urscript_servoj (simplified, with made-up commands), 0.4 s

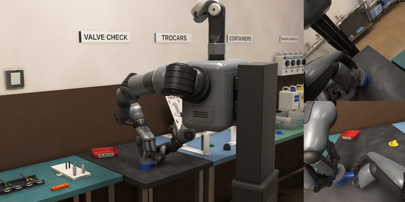R joints -14 54 -23 116 -147 31 -99, 428 -146 19, 17 70 -69, 88 -42 -21, 6, tips 17 31 123, 25 62 125, 6 45 64, -14 43 56. L joints 91 -2 -123 39 -34 91 24, 442 -94 69, 0 0 -100, 95 -32 0, 27, tips 17 -26 123, 25 -68 124, 6 -70 124, -13 -40 65. Torso joints 761. Base. Camera -494 1283 574, 54 -83 -15, -84 -54 -1
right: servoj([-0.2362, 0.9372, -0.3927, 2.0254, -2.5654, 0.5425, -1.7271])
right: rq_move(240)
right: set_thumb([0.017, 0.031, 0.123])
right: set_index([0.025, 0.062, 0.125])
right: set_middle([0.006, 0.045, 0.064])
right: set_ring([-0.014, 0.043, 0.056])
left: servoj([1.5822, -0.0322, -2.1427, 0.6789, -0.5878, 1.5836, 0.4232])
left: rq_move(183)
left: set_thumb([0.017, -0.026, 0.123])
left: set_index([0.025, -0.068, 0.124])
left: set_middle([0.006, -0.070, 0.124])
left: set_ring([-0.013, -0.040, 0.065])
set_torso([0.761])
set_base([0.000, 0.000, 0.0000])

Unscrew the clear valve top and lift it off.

right: servoj([-0.2365, 0.9390, -0.3927, 2.0250, -2.5630, 0.5401, -1.7271])
right: rq_move(255)
right: set_thumb([0.019, 0.036, 0.122])
right: set_index([0.024, 0.055, 0.123])
right: set_middle([0.006, 0.045, 0.063])
right: set_ring([-0.013, 0.042, 0.056])
left: servoj([1.5811, -0.0424, -2.1467, 0.6667, -0.5891, 1.5925, 0.4187])
left: rq_move(230)
left: set_thumb([0.020, -0.051, 0.115])
left: set_index([0.024, -0.058, 0.121])
left: set_middle([0.006, -0.060, 0.120])
left: set_ring([-0.013, -0.040, 0.064])
